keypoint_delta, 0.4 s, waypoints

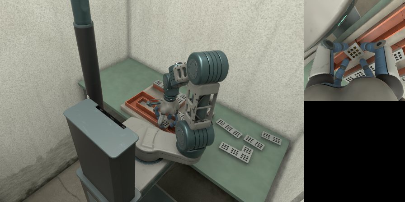R 119 774 728, -1 100 1, 55 0 84, 55, tips 0 -37 157, 37 0 157, 0 37 157, -37 0 157. Base. Camera 857, 4 66 75, 100 -6 0

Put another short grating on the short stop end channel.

R645485494502501465500500538t500484500i516500500m500516500r484500500 B500500500
